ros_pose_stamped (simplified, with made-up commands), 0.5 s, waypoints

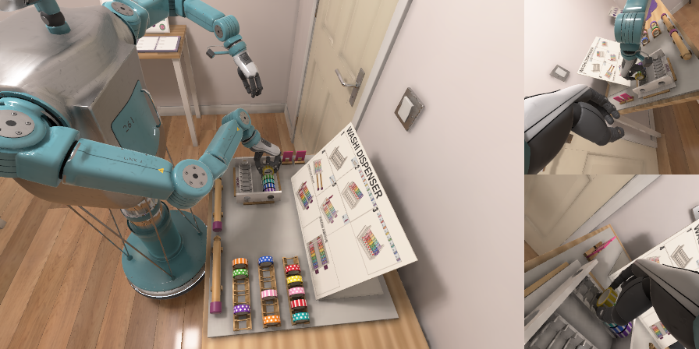R 502 44 63, 3 -26 -97, 99 12 0, 22, tips 15 21 124, 16 71 125, 7 45 62. L 430 293 215, 17 2 -99, -66 75 -9, 16, tips 16 -31 124, 24 -62 125, 6 -62 125. Base. Camera 470 -543 760, 1 63 -78, 100 2 4
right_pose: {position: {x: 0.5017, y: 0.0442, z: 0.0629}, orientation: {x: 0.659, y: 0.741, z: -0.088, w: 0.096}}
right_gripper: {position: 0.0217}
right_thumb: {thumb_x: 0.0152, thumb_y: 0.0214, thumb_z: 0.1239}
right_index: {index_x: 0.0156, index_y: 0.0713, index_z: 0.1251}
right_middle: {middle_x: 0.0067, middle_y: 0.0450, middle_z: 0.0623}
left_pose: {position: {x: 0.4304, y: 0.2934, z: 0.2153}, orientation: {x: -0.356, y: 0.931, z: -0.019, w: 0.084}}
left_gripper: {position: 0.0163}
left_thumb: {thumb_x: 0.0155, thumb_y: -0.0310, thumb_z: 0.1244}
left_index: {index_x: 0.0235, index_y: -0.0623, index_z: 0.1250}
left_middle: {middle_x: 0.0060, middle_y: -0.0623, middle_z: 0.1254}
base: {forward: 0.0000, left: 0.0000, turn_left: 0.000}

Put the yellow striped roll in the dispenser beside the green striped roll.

right_pose: {position: {x: 0.5012, y: 0.0441, z: 0.0530}, orientation: {x: 0.660, y: 0.742, z: -0.077, w: 0.085}}
right_gripper: {position: 0.0062}
right_thumb: {thumb_x: 0.0163, thumb_y: 0.0336, thumb_z: 0.1212}
right_index: {index_x: 0.0170, index_y: 0.0588, index_z: 0.1222}
right_middle: {middle_x: 0.0067, middle_y: 0.0450, middle_z: 0.0622}
left_pose: {position: {x: 0.4304, y: 0.2936, z: 0.2151}, orientation: {x: -0.356, y: 0.931, z: -0.019, w: 0.084}}
left_thumb: {thumb_x: 0.0154, thumb_y: -0.0313, thumb_z: 0.1244}
left_index: {index_x: 0.0240, index_y: -0.0627, index_z: 0.1248}
left_middle: {middle_x: 0.0060, middle_y: -0.0625, middle_z: 0.1255}
base: {forward: 0.0001, left: 0.0000, turn_left: 0.000}
